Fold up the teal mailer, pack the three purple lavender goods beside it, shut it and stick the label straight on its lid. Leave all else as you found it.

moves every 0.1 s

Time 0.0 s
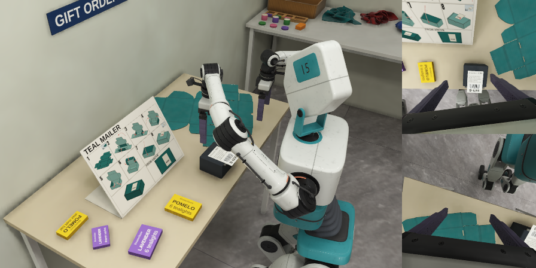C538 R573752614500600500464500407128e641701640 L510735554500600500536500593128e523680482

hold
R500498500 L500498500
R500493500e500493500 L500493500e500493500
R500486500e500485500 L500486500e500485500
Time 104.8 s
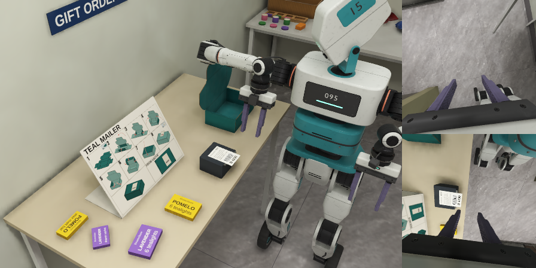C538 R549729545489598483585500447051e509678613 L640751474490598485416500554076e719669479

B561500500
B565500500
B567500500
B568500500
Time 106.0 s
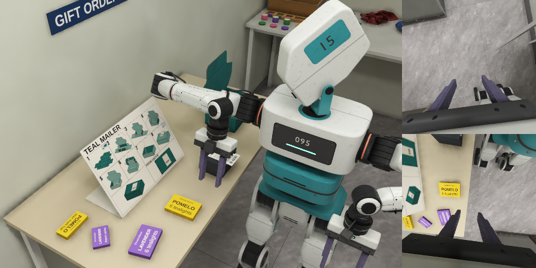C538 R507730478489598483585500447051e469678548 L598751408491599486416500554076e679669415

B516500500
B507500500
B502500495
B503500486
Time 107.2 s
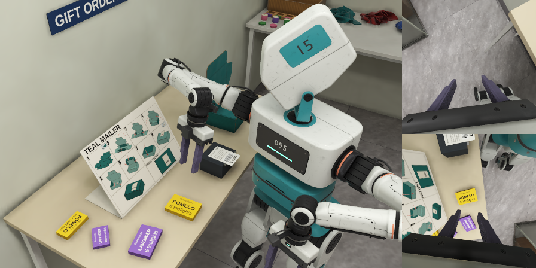C538 R489729499484598487563500422051e473678574 L552751403486599489438500578076e633669384

B521499422
L499500500 B522498421
B522498422
B521498424
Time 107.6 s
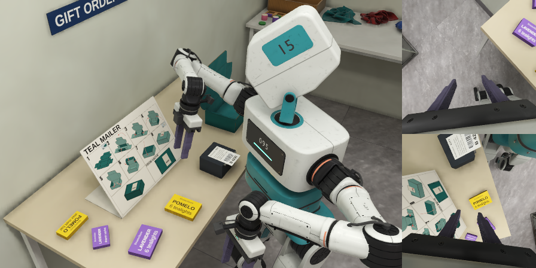C538 R482729519482598492542500409051e484678595 L519751410484599493458500591076e594669372

B519499427
B518499432
B516499439
B515499447
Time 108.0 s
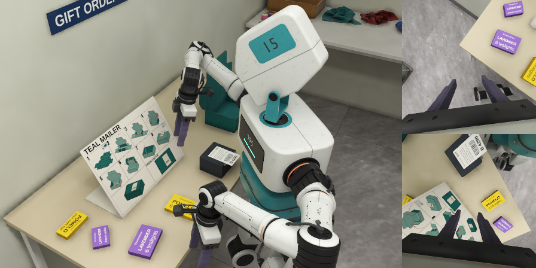C538 R480729536480598495523500403051e498678611 L495751422483599496477500597076e559669370

B512500455
B510500463
R500500499 L501500499 B507500473
L501499499500500500500 B504500484
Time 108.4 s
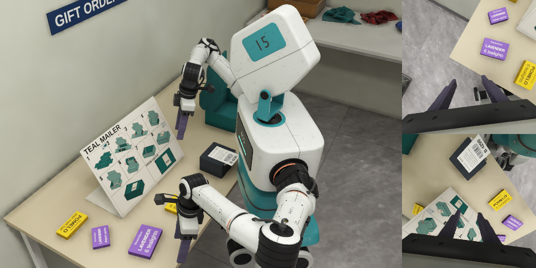C538 R480729544480598497514500401051e507678619 L484751429483599498487500599076e540669372

L501500499
hold
hold
L500500500
hold
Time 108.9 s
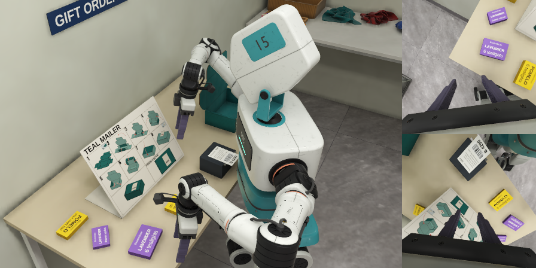C538 R480729545480598498513500401051e508678619 L484751430483599498487500599076e539669372

hold
R498498499499502500500
R489490497495513498500
R480481494492524495500
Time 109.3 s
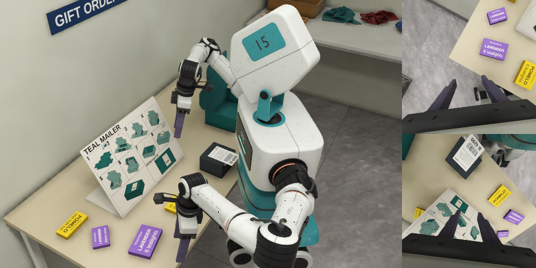C538 R477726544482598495499495400051e507678619 L484751430483599498487500599076e539669372

R476477492490529494500
R475476491489530494500
R474476491489530495500
R474476492489529495500e496490492
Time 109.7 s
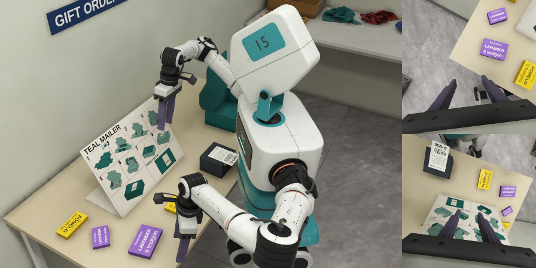C538 R467717541487598488460483410051e504675615 L484751430483599498487500599076e539669372

R473477493489529495500e497490493
R472478494490530495539e496492493
R470480497490530495500e495494493
R467483501489530495500e497496495
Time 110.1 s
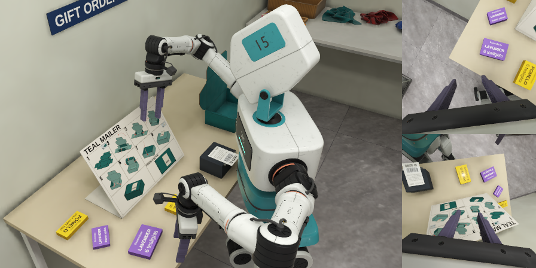C538 R455707538487597478423476440051e502671611 L484751430483599498487500599076e539669372

R464487506489530495500
R460489512490529495500
R457494518490529495500
R455498521490528496500
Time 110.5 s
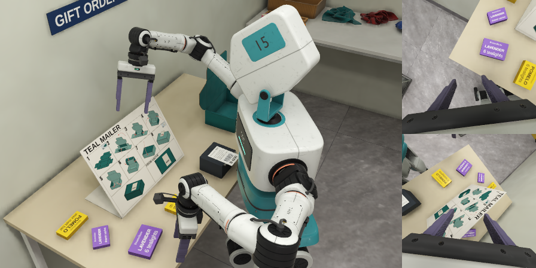C538 R435703545483593468403479490090e500671609 L484751430483599498488500599076e539669372

R453499523490528496500
R453499524490528496500
R453499524491527496500
R454499525491527496500
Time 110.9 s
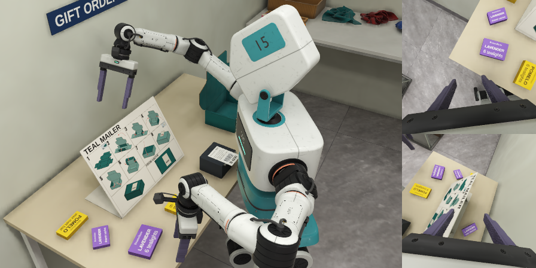C538 R415702555476590463406488533090e496672606 L484751430483599498487500599076e539669372

R456504526491526496500
R459511527492524496534e489502487
R470524527494517497500e493508496
R482535526496509499500e499516507
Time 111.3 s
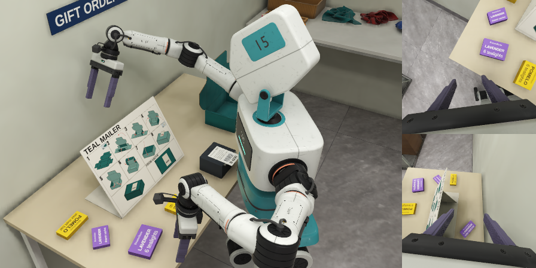C538 R400709567470587461420499560101e491674601 L484751430483599498487500599076e539669372

R494543524498502500500
R502546520499498501500
R505547515498496501500
R504548513497496502500
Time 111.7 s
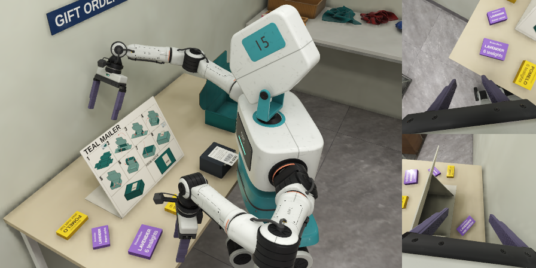C538 R401730575470586458418500558124e494684608 L484751430483599498488500599076e539669372

R502549509495497504500
R501549506493498505500
R499549503492499506500
R498545500491500506500
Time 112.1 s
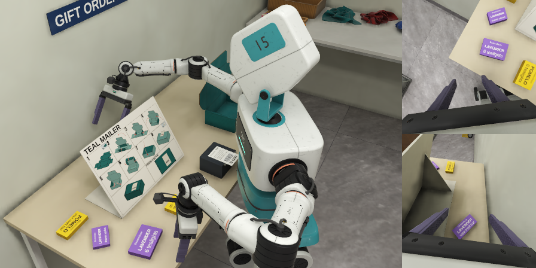C538 R401751577465578448417500556124e499696615 L484751430483599498488500599076e539669372

R498528500
R499509500498500501500
hold
hold
hold
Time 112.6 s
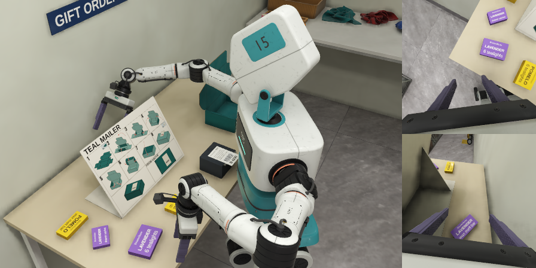C538 R400756577463575446417500556124e500700616 L484751430483599498487500599076e539669372

hold
R501500500
hold
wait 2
Re501494501
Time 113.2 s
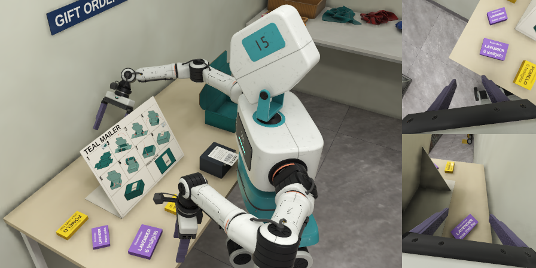C538 R400756577464576446417500556124e500700616 L484751430483599498488500599076e539669372

Re500489501
Re500486500
Re500484500
Re500482499
Re500481499
Re499480499
Re499480499
Re495459492
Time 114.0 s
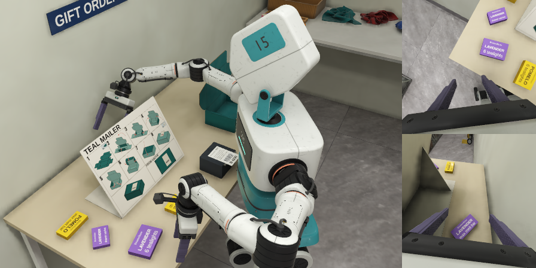C538 R400756577464576446417500556124e500699616 L484751430483599498488500599076e539669372

hold
hold
hold
hold
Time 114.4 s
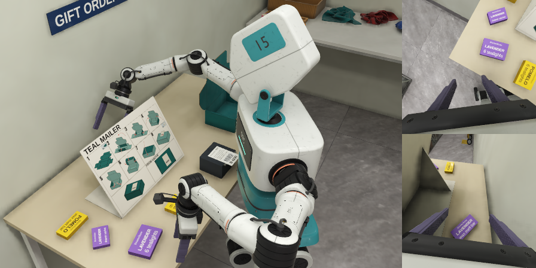C538 R400755577463575446417500556124e499689614 L484751430483599498487500599076e539669372

R501501500500500500500
R503512501499500501490
R508532505497500502500
R508546507495499503500
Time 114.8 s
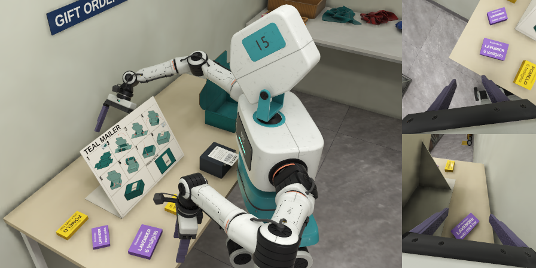C538 R402762578462574444417500556124e500693616 L484751430483599498487500599076e539669372

R504546505494499504500
R501538502495499503500
R500528500
R500518500
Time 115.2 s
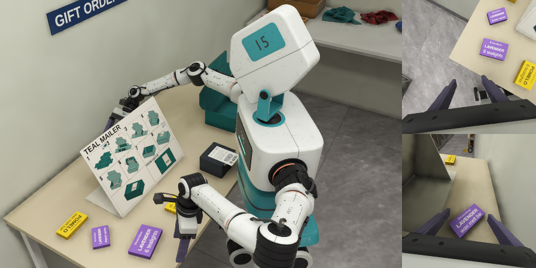C538 R403779579461568438416500554114e499704615 L484751430483599498488500599076e539669372

R500509500
R500504500
hold
hold
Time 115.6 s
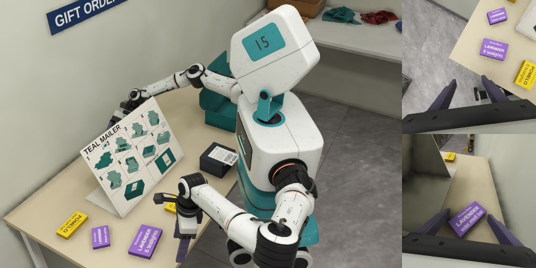C538 R403782579460568439416500554114e499705614 L484751430483599498488500599076e539669372

R500500500500500500460
R500500500500500500460
R500500500500500500460
hold
R500500500500500500460
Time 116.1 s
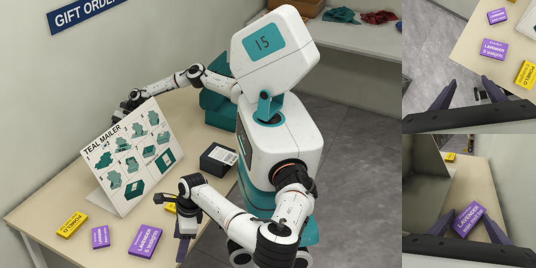C538 R403781579460568439416500554075e499705614 L484751430483599498488500599076e539669372

R500500500500500500460
R500500500500500500460
R500500500500500500460
R500500500500500500490
R500500500500500500490
R500500500500500500490
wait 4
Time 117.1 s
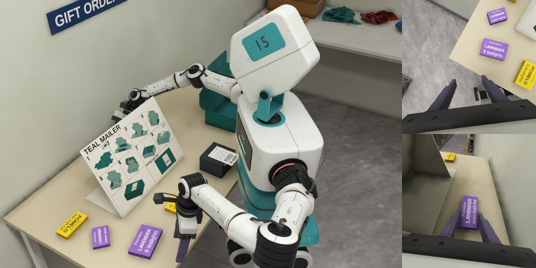C538 R403781579460568439416500554051e499705614 L484751430483599498488500599076e539669372

R499495501
R499486501
R499470500502501499500e505478506
R500455499503501498500e507470507
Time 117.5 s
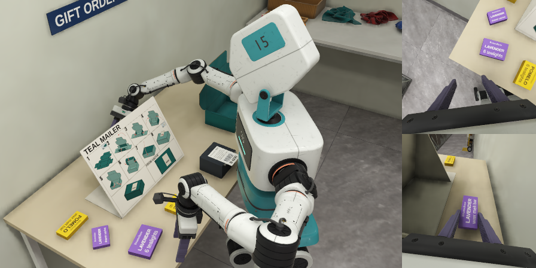C538 R403772579460570440417500555051e500701616 L484751430483599498487500599076e539669372

R500448499504501498500e507470506
R499450500504501497500e505473502
R499450499504501497500e502474499
R499449498504501497500
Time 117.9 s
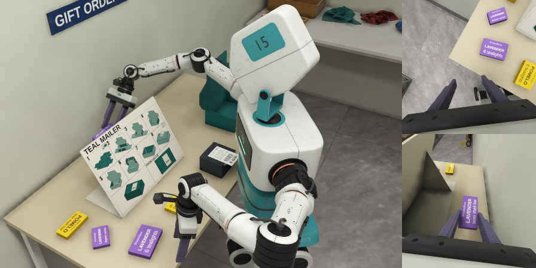C538 R402753579462574445418500557051e502688617 L484751430483599498488500599076e539669372

R499450497505501496500
R498450497505501496500e495482491
R498450495505502497500e495480490
R499451494504503497500e495475487
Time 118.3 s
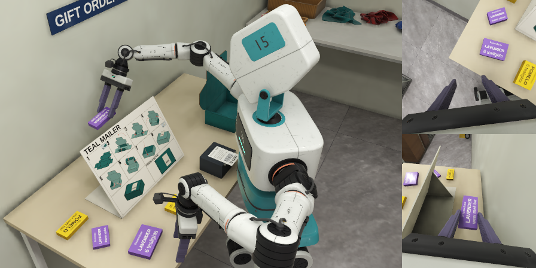C538 R402731578465580452419500558051e501679614 L484751430483599498487500599076e539669372

R500451491504504497500
R501451489504505497500
R505452487504507497500
R511456483504508496500 L497500502500500500538
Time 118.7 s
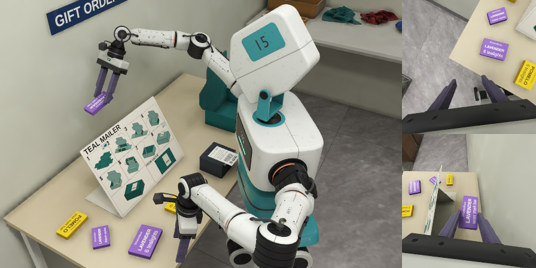C538 R403709573465585460424500565051e500667607 L484751430483599498487500599076e539669372

R521466478504508496500 L479501511500499502500
R531476474503508497500e517485507 L460502522499498504500
R537488474502509497500 L451502527499497504500
R541496474501508497500 L450501528499497505500
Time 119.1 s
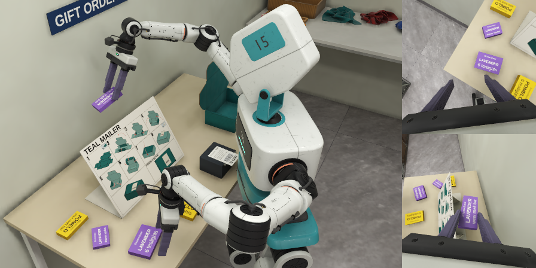C538 R417698561464588470435499576051e507660609 L467752439479598496484501599104e525665381

R543499472501507497500e516497511 L450502527500497506500
R543500471502508496500e512499508 L450502527500497506500
R542504472502508496500e510495504 L450502527499497505500
R542509473501507496500e508497503 L450501527499497505500
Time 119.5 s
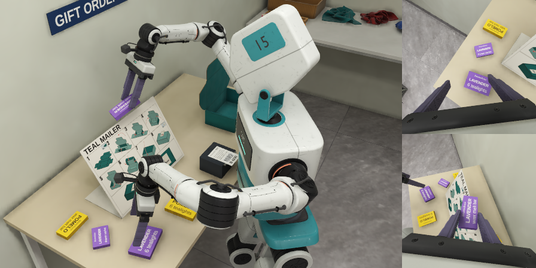C538 R433698550464590476443499582051e513658612 L448753450473596494480501598114e510666397

R541515474501507496500e503501503 L449501527500498506500
R539521474501507496500e501499500 L449502526500498506500
R536527475501506496500 L451508524499497506500
R534531477501505496500 L454516522499497505500
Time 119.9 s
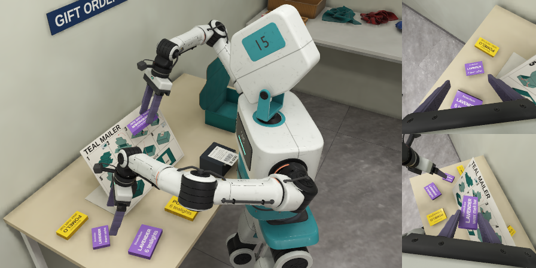C538 R452709538467593483453500588051e514657613 L424755462466594491476501597114e498671414

R533533478501505496500 L464531514500499504500
R532533478501505496500 L476541505500500503500
R532533477501505496500 L488529499
R531531479501505497500e493487483 L496510498
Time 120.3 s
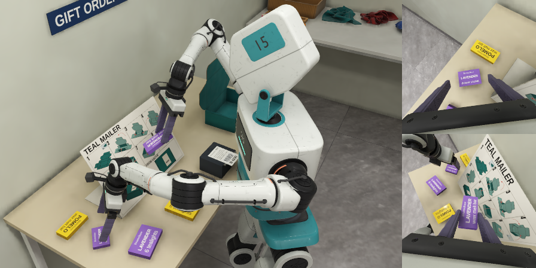C538 R464722529470595487459500591051e512654608 L415768465464593491475500597114e493682423

R520519488501503498500
R507505496
hold
hold
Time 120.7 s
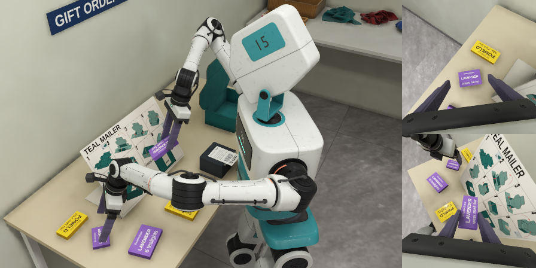C538 R469727526472595489462500592051e510652605 L415768465464593491475500597114e493682423

R500500500
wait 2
L501500500
hold
L500499499
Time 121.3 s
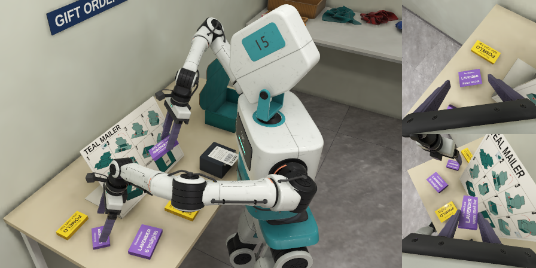C538 R469727526472595488462500592051e510652605 L415768465464593491475500597114e493682423

hold
L500500500
L498510500
L493526500
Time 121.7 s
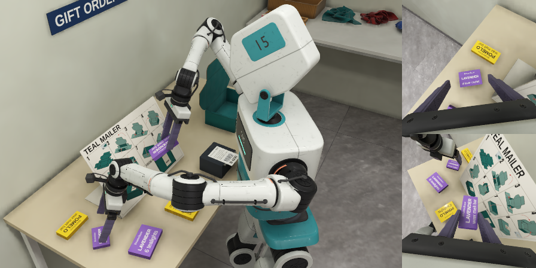C538 R470727526472595488462500592051e510652605 L415768464463593491475500597114e492683423

L492533500e494519512
L494529499
L497518499
L499510499500499500500
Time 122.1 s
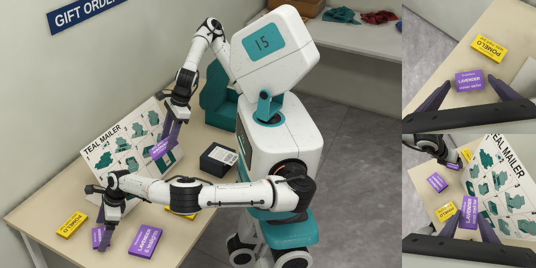C538 R469727526472595488462500592051e510652605 L413781464464593491475500597114e491690426

hold
hold
L500500500
L500500500500500500460
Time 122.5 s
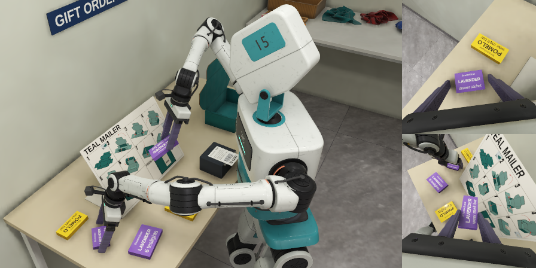C538 R469727526472595488462500592051e510652605 L412782464464593490474500597114e491691427

L500500500500500500460
L500500500500500500460
L500500500500500500460
L500500500500500500460
L500500500500500500490
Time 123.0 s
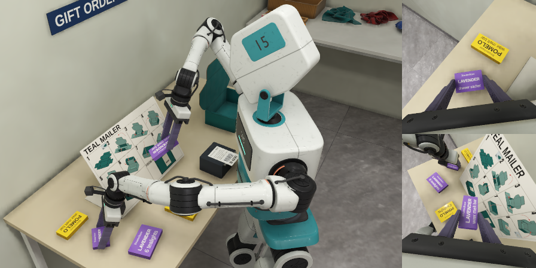C538 R469727526472595488462500592051e510652605 L412782464464593490474500597082e491691427

L500500500500500500490
L500500500500500500490
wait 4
L504474499
L509450497
L520444490500501499500
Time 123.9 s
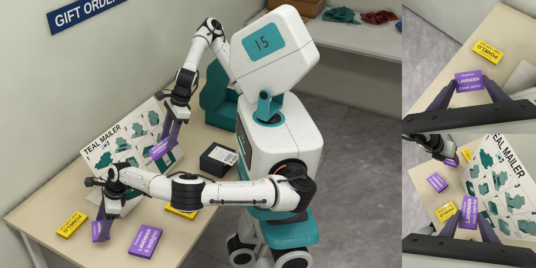C538 R469727526472595488462500592051e510652605 L414772464464593490474500597082e492684424

L531454484500501498500
L541469476501501497500
L549482470501501496500
L552489467501501496500e530480457
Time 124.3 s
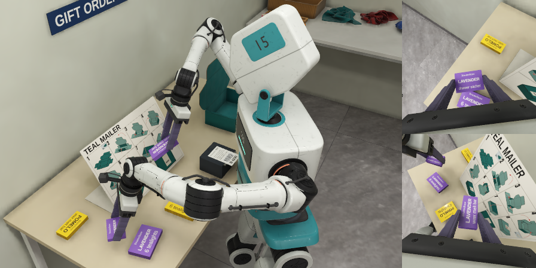C538 R469727526472595488462500592051e510652605 L433756452466594492477500597082e502671406

L553491467500501495500
L553492468500500495500
L553492467501500495500
L553492467501501496500
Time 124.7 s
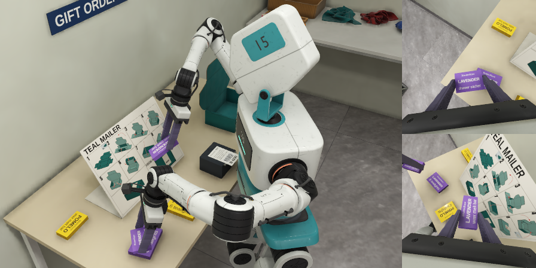C538 R469727526472595488462500592051e510652605 L456753438471596494478499597082e517666388

L554492467500501496500e546500463
L553491468500501495500e548508464
L550492470500501495500e547521466
L531496481
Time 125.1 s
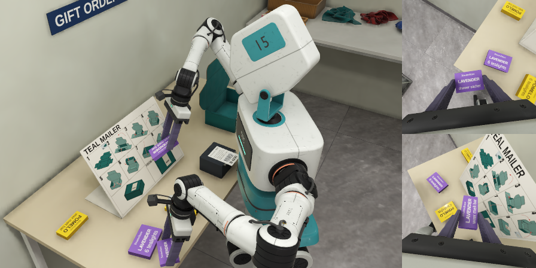C538 R470727526472595488462500592051e510652605 L477749425475597495479499598082e538670371

L511499493
hold
hold
B500500501
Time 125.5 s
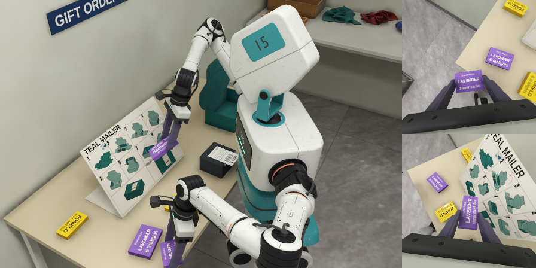C538 R469727526472595488462500592051e510652605 L478749424477597494479501598082e541671370

B497500506
B491500515
L501500500 B484500525
B478499536
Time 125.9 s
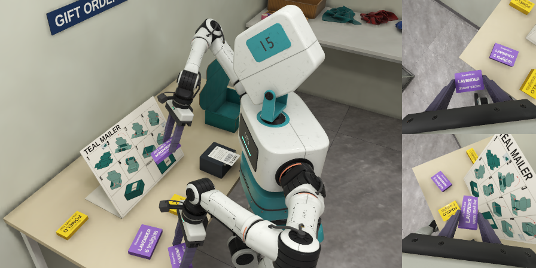C538 R473727521472595487457500590051e510652603 L487749420477597493474501597082e550671369

R501499499 L502500499 B473499545
B468498554
B463498561
R501499500 L501499500 B460498568
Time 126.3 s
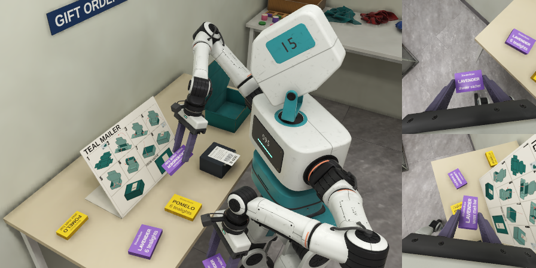C538 R485727507475595482442500581051e507652594 L517749410478597490458500591082e584672370

R501499500 B457497572
B455497576
B454497578
L501499500 B454496579
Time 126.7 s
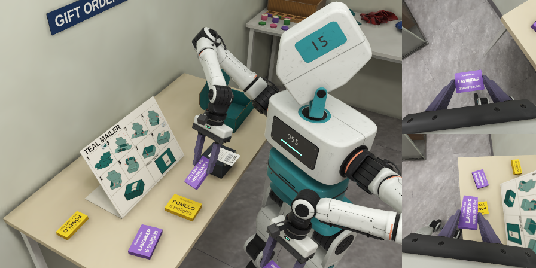C538 R502727493479595478426500568051e506652582 L553749404481597485440500580082e633672381

B454496577
B455497575
R500500500 B458498571
B461498566
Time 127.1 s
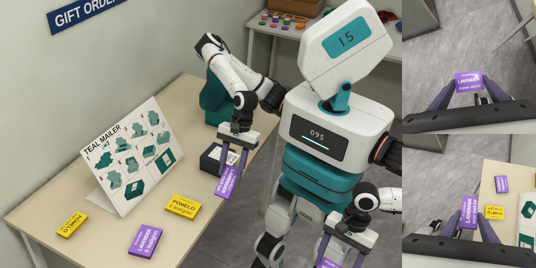C538 R527727481485595473412500547051e508652569 L599749408485597481422500562082e678672404

B465498560
R499500501 B469498552
L499500500 B474499543
B480499534
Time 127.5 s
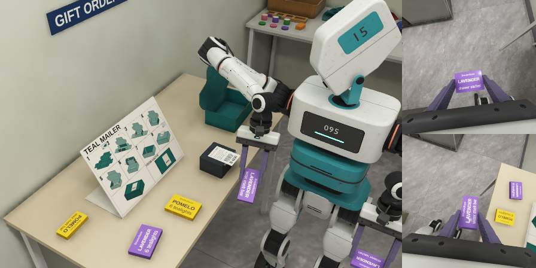C538 R543727478489595471406500533051e511652561 L625749417488597479413500550082e705672425

L498501500 B486500524
B493500513
R499500500 B496500501
L499500499 B491500490
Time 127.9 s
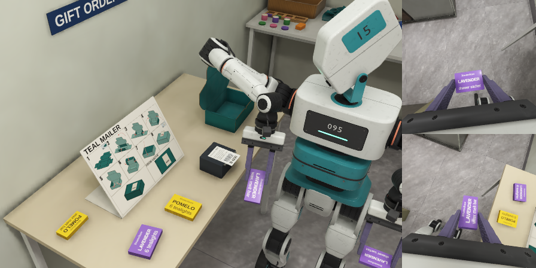C538 R546727478490595471405500530051e512652560 L630749419489597479412500548082e712672432

R499500501 B479500479
B467501469
R501498504 L500498503 B457502459
B449502451
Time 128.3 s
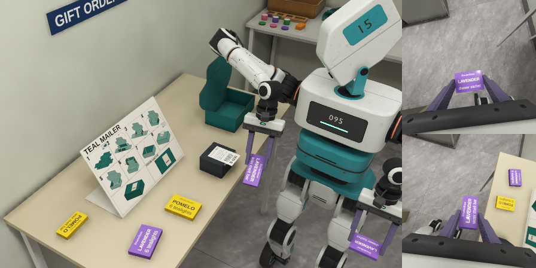C538 R548727496488595472408500538051e522652581 L626749430487597480416500555082e709671435

B442503444
B437503440
R501499501 B435504437
B435504437
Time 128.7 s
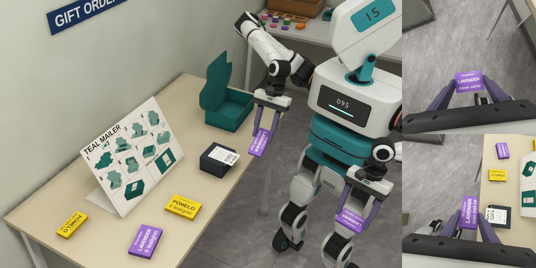C538 R560727539483595475417500557051e548652622 L623749458483597482429501571082e705671445

B438504439
B442503442
B447503448
B455502456
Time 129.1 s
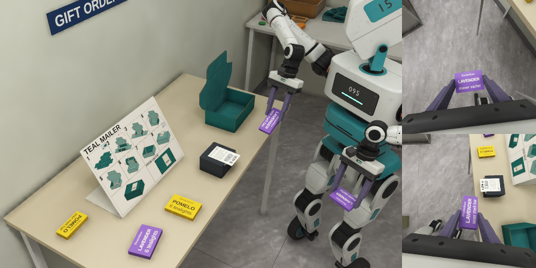C538 R577727571478595478428500570051e580652656 L625749480481597485442501582082e703671454

B464501465
B475501475
L499501499501500500500 B486500486
R499500497 L500501498
